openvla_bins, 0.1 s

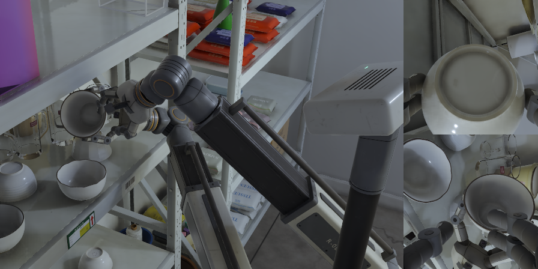R -203 -36 1206, -59 30 75, -44 -90 1, 34, tips 0 -26 146, 12 25 146, -12 25 146. L -267 -50 1294, -78 -7 -62, -11 99 2, 94, tips 0 59 146, 12 -51 147, -12 -54 147. Camera 2048, 4 -86 -51

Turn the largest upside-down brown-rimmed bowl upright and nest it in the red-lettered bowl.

125 129 125 127 127 130 70 128 128 128 128 128 128 128 128 128 128 128 127 121 127 127 162 128 128 128 128 128 128 128 128 128
